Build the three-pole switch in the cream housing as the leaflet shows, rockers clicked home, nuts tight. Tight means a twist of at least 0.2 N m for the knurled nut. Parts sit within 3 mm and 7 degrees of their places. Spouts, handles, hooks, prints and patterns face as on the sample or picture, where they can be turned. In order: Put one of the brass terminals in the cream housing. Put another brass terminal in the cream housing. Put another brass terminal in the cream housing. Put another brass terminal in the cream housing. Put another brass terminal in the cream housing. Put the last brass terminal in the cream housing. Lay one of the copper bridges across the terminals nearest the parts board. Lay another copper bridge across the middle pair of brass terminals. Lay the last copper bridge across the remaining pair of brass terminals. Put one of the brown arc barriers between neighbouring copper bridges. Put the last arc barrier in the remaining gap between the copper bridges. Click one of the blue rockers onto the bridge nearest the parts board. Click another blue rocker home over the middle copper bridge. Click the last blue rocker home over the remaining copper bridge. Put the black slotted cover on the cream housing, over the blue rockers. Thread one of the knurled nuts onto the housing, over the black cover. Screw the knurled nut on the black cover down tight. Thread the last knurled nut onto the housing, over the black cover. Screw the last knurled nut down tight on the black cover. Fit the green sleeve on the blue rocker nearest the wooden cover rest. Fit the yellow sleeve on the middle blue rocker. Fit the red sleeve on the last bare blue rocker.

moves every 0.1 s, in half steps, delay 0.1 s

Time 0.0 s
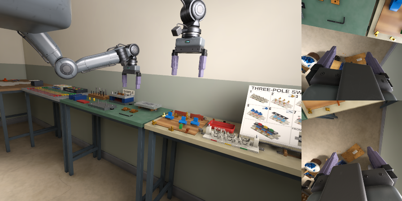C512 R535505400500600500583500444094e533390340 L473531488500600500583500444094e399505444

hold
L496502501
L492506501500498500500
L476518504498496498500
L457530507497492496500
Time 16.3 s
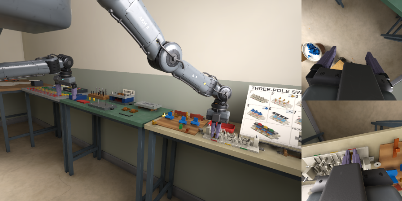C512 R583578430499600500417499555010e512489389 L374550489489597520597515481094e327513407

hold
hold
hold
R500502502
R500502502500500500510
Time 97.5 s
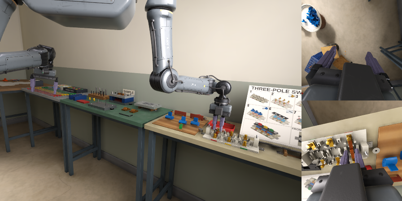C512 R591572440500600499417500555021e515510410 L352541470479597510590515540094e361504376

R491458520500498500500
R477476546502496502500
R467492572502496502500
R460498590502494502500
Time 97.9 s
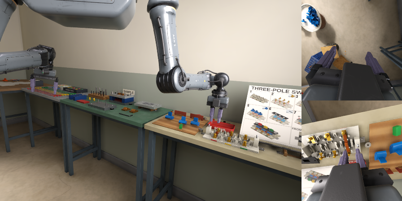C512 R587564448500600500416500554026e521510401 L353541469479597510590515540094e361504376

R457500596502494502500
R457500598502494502500
R455500600502494502500
R455500598504494501500
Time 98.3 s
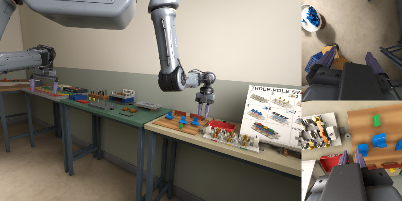C512 R578564469499600501413498550026e523509409 L353541469479597510590515540094e361504376

R455500598504494501500
R455500598502492502500
R457498598502492502500
R457498598504494501500
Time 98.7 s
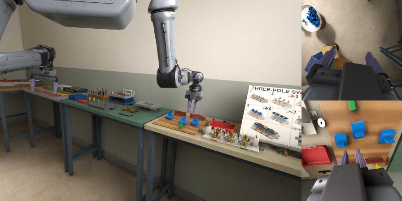C512 R568564491497600503411496545026e521508423 L352541470479597510590515540094e361504376

R455500598504494499500
R455500598502494500500
R457500598502494502500
R459506598502494502500
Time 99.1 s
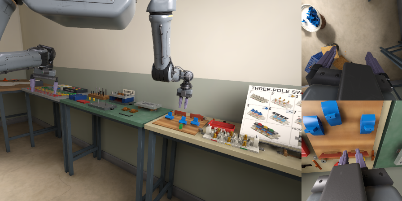C512 R558564513496600504409495541026e516502441 L352541470479597510590515540094e361504376

R459516596502494500500
R460526590504494499500
R464532579504494499500
R476524553
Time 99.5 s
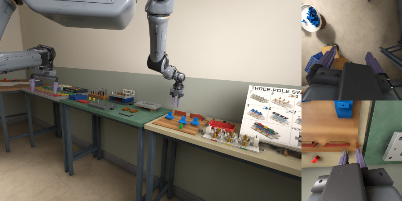C512 R548569534496600506407494536026e510491459 L352541470479597510590515540094e361504376

R490512528502498500500
R497508509
R500506500
R500504498
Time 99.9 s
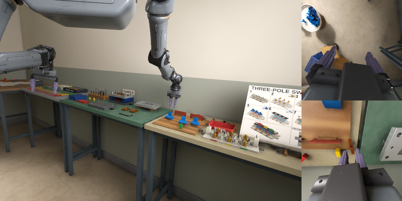C512 R546571540496600507406494534026e511485466 L353541470479597510590515540094e361504376

R502502500
R500502500
hold
hold
R502504502498500500500
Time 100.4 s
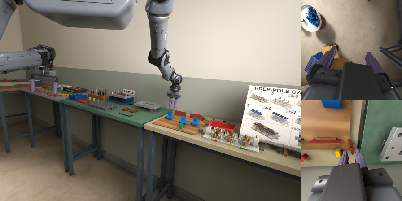C512 R546572540496600507406493534026e511485466 L353541470479597510590515540094e361504376

R505508505
R503516506498500500500
R500528502
R498532500
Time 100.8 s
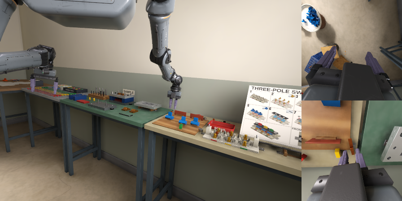C512 R546574541495600505406494534026e514482468 L353541470479597510590515540094e361504376

R498530502
R500522502
R500510502
R500504500
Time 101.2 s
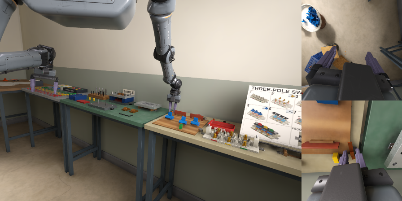C512 R546580541495600505406494534026e519479470 L353541470479597510590515540094e361504376

hold
R500500500500500500474
R500500500
hold
hold
